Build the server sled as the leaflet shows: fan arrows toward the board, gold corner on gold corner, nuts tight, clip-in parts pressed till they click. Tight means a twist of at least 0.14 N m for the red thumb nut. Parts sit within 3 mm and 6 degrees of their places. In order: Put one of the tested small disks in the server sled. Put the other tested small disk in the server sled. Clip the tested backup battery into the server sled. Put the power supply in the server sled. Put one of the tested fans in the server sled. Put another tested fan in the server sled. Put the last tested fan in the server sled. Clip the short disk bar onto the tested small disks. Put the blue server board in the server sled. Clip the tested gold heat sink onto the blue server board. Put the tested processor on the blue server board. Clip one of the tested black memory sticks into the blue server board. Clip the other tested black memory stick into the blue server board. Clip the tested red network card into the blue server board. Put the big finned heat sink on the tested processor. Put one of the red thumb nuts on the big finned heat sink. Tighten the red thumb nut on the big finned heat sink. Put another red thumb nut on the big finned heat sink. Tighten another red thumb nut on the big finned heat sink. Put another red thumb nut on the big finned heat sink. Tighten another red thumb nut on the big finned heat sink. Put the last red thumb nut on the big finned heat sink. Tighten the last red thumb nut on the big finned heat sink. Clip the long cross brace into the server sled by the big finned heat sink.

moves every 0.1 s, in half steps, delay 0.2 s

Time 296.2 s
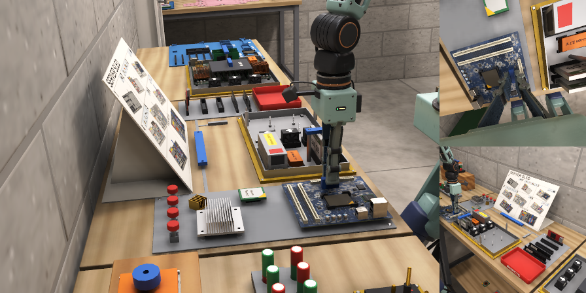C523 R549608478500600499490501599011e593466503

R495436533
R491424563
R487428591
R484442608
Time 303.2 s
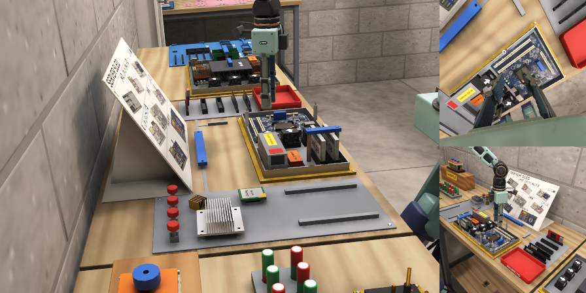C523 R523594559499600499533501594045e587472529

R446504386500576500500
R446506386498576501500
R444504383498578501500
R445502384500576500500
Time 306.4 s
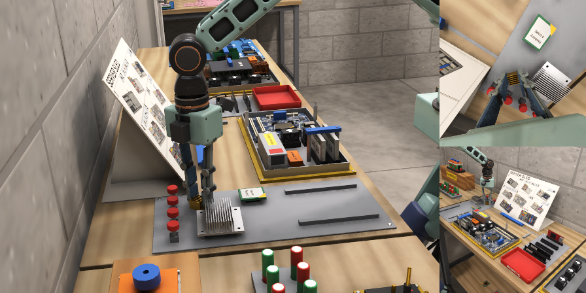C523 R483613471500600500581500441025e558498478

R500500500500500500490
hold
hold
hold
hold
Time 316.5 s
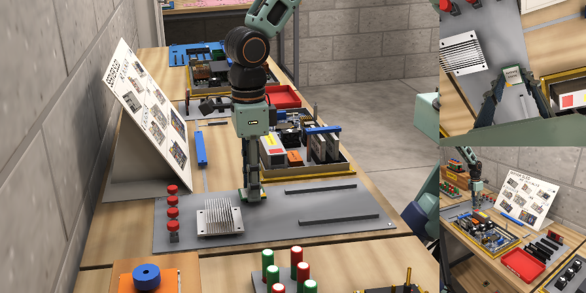C523 R509611475500600499490501599044e569481499

R525448583500500500500
R531460600
R533472610
R533480610
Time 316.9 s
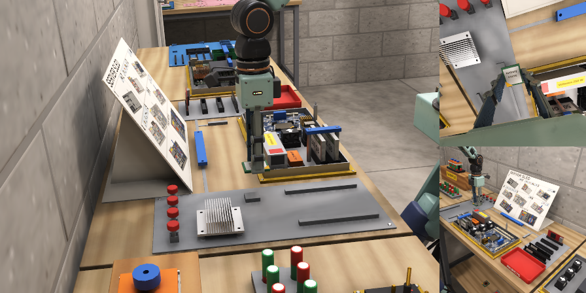C523 R512599486499600499490501599044e579473504

R534488612
R534492612
R532498613
R533502614
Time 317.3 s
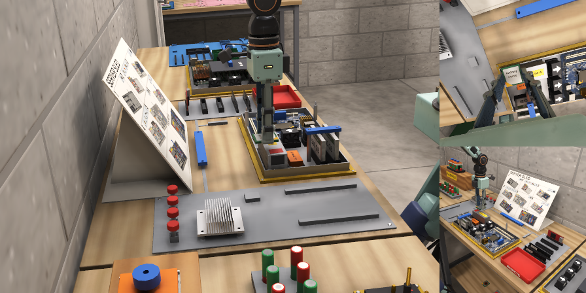C523 R519595510499600499490501599044e588469512

R532506613502500499500
R532508613
R531514611
R530522609
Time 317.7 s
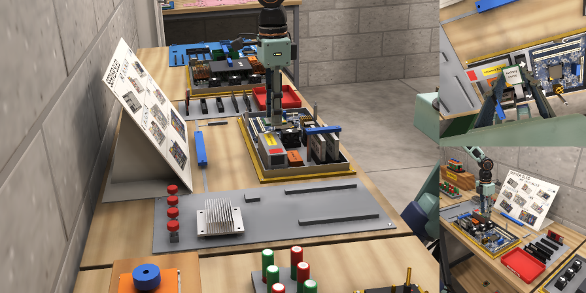C523 R526595535499600499490501599044e592468520

R529532601
R523540588
R515544559
R508542529
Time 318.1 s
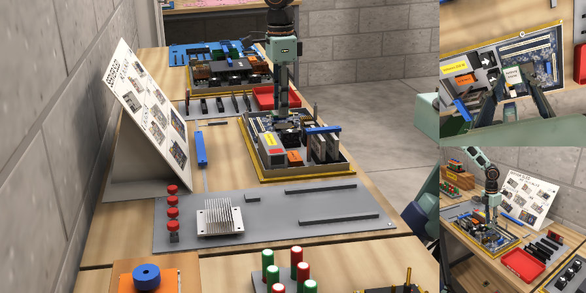C523 R533600559499600499490501599044e591471529

R504526509
hold
hold
hold
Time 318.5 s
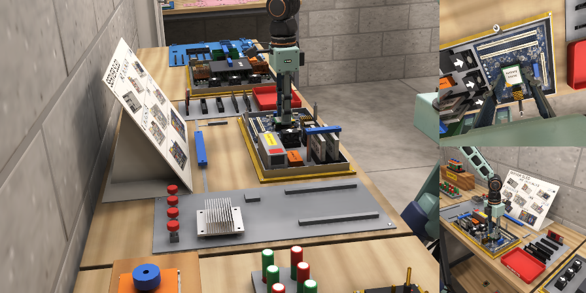C523 R535608567499600499490501599044e587475536

R498506501
R498512501
R499512498502500499500
R499508498
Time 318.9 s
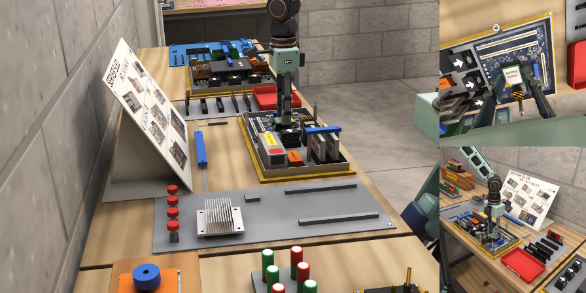C523 R535608567499600500490500599044e587475536

R500508500
R500508500
hold
hold
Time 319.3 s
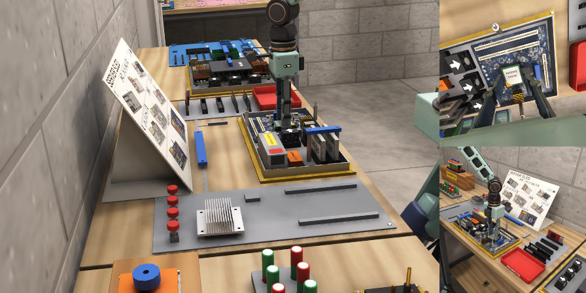C523 R535611567500600500490500599044e586476536

R500502500500500500510
R500502500500500500509
hold
hold
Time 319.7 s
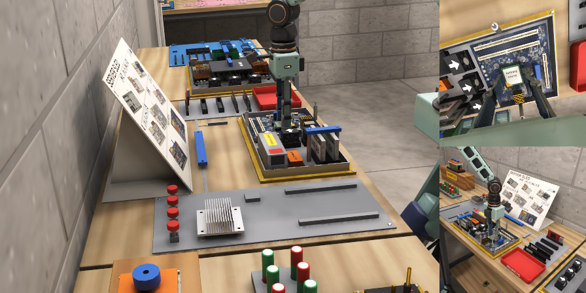C523 R535611567499600500490500599047e586476536

R500496500
R498478501500504500500
R497456508500510500500
R488440538500530500500
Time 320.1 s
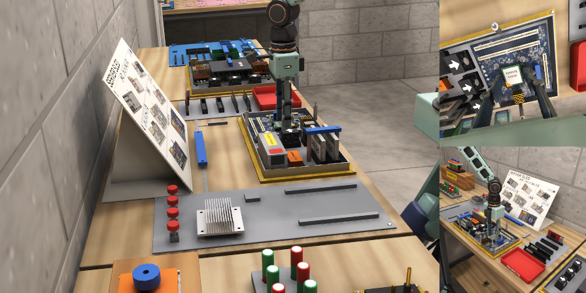C523 R535610567500600500490500600053e586476536

R474436570500550500469
R464450597497568499500
R459466612499580498500e466540543
R458482619500584500500e458552549
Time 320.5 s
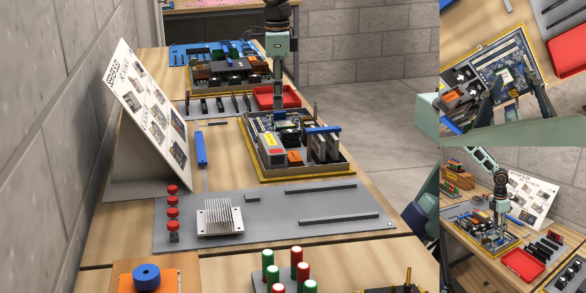C523 R531598578499600500518500598049e588474535

R457490621501588502500e450562550
R455496622501590502500
R455504620503586501500
R457518615503578501500
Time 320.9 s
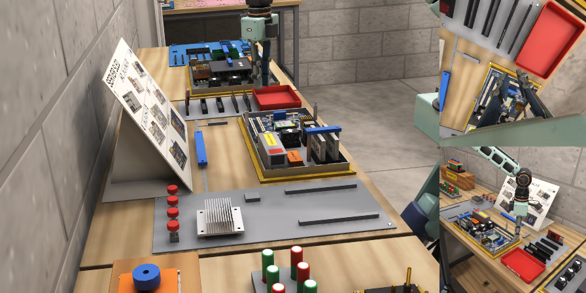C523 R523594600500600499568501574022e578485545

R461532600503566501500
R474546570503548501500
R487548536503528501500
R495530513503514501500
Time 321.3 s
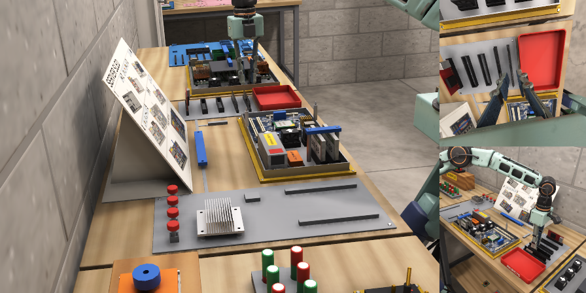C523 R513598626500600499598500519022e568508559

hold
R499500503501500502500
hold
hold
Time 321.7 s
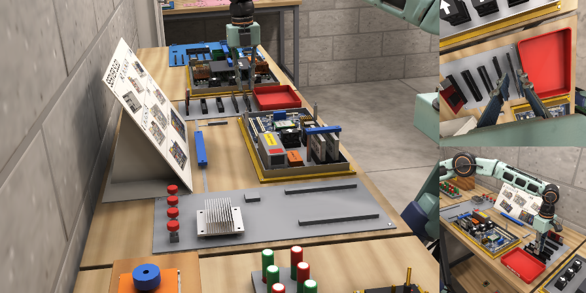C523 R512604629500600500599500510022e566516562

R500512500
R502522499501498502500
R502528499
R500524500
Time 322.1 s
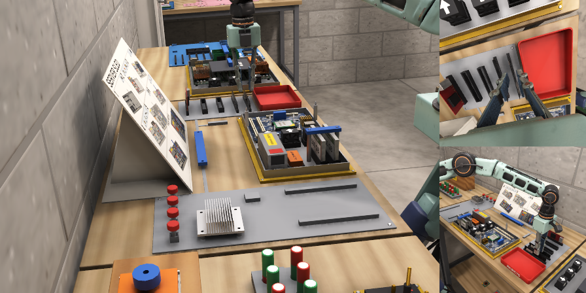C523 R512606629500600500599500510022e566516563

R500522500
R500516500
hold
hold
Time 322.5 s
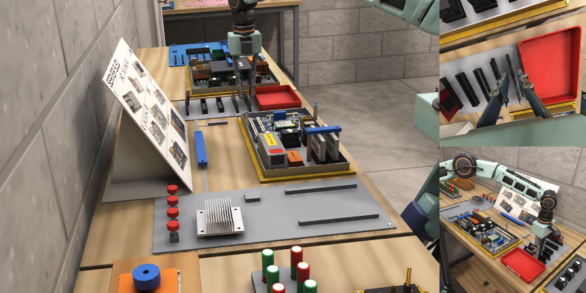C523 R512610629499600500599501511022e566517563

R498500501500500500478
hold
hold
hold
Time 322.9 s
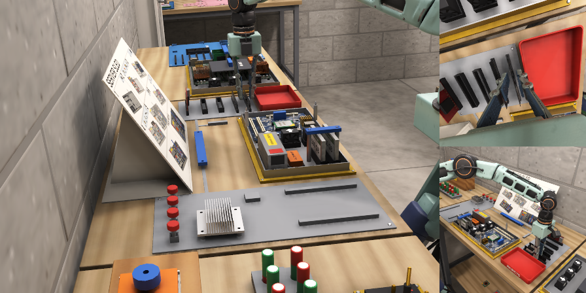C523 R512611629499600500599501511018e566518563

hold
hold
hold
hold
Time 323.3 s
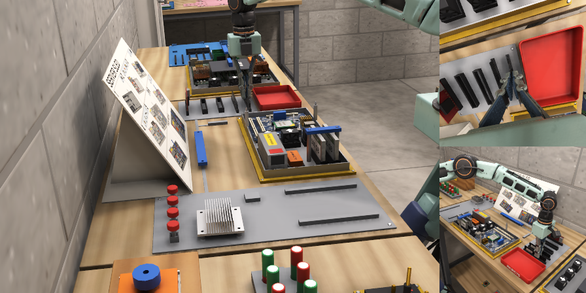C523 R512611629499600500599501511003e566518563

R502486499
R500470496
R502452479
R502444460
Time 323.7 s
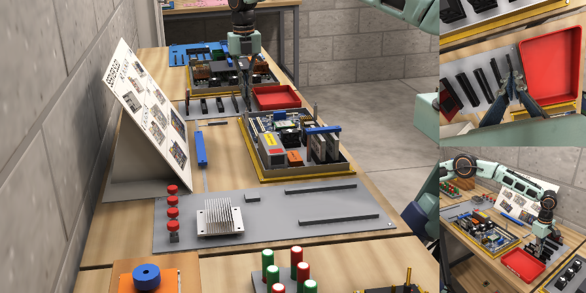C523 R512609629499600500599501511002e566518563

R503444431499500498500
R502450405
R503460392497502497500
R504466389
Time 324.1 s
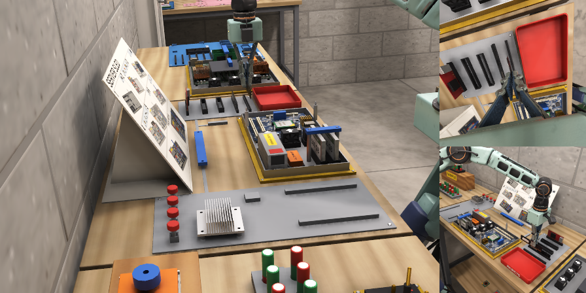C523 R512598618499600500599501511002e567505556

R504476389
R503482387496500500500
R504492385
R503508392497500497500
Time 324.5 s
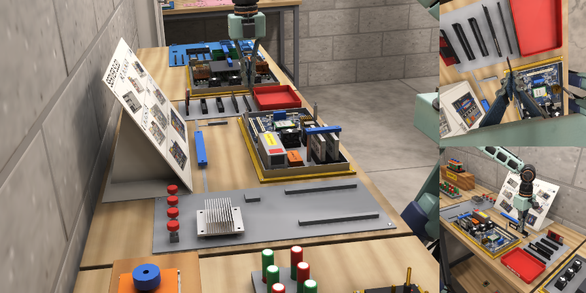C523 R513591593499600499599501510002e571488539

R502538416497500497500
R500564445
R501568473
R499550492
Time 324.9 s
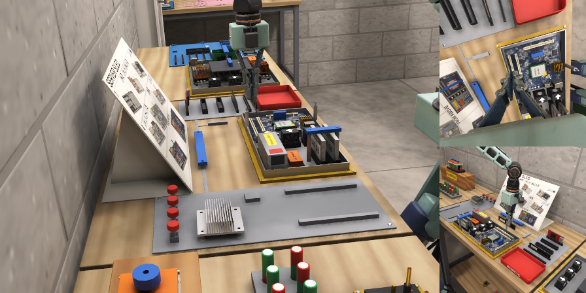C523 R514596573500600497599500510002e574481528

R500528500
hold
hold
hold
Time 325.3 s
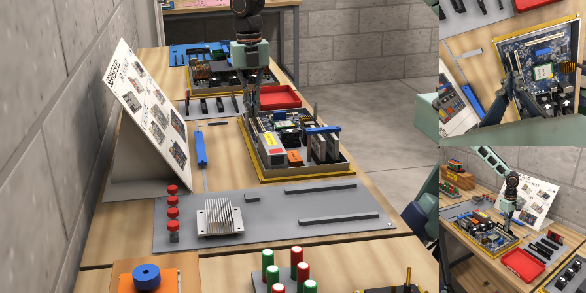C523 R514605571501600497599500510002e570484529

R500504500
R498510501
R498512501
R500508500
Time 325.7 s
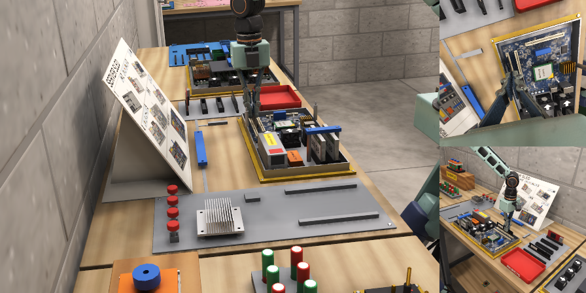C523 R514606571500600497599500510002e570484529

R501504502
R501502506501498502500
R498502505503498503500
R500504500507500501500
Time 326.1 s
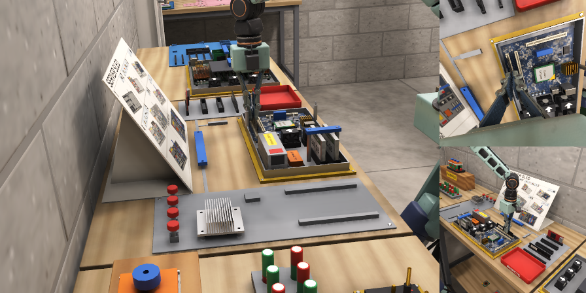C523 R514607571500600497599500510002e569485530

R498504496
R500504496
R499504498
hold
